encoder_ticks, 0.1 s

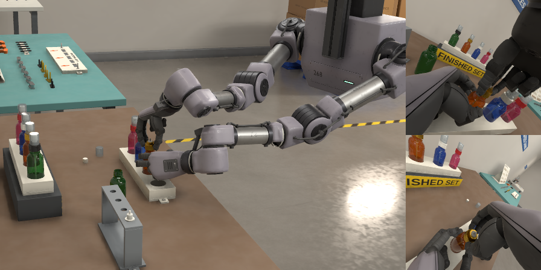R joints 66 -19 33 -45 -104 93, 678 -169 121, 0 0 -100, 10 -100 0, 27, tips 14 25 124, 22 68 125, 5 66 125, -12 42 58, -27 38 54. L joints 54 -19 39 56 -56 5, 679 -163 80, -26 -90 -34, -96 28 0, 32, tips 15 -24 124, 23 -71 125, 5 -71 125, -12 -43 56, -28 -40 51. Torso joints 387. Base. Camera 1725 1181 787, -64 -69 -35, -75 66 5
2798,1828,2422,1532,862,3105,27,14,25,124,22,68,125,5,66,125,-12,42,58,-27,38,54,2667,1830,2489,2688,1414,2100,32,15,-24,124,23,-71,125,5,-71,125,-12,-43,56,-28,-40,51,387,0,0,2048

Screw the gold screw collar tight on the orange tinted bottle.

2783,1827,2453,1524,869,3064,40,15,19,124,23,74,125,5,73,125,-12,40,63,-27,38,58,2664,1829,2493,2686,1412,2103,17,21,-74,97,21,-42,115,5,-44,113,-12,-43,56,-27,-40,51,387,0,0,2048
